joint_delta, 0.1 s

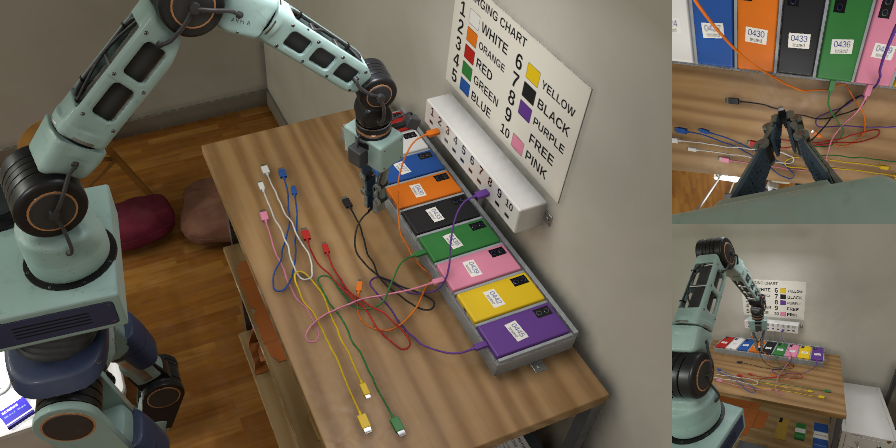R joints -14 42 -9 91 11 45 -27, 585 82 128, 5 3 -100, 46 -89 -1, 11. Torso joints 437. Base. Camera 240 -873 1087, 19 68 -71, 96 -28 -1

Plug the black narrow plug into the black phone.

R477558456485553462616489 B500500500
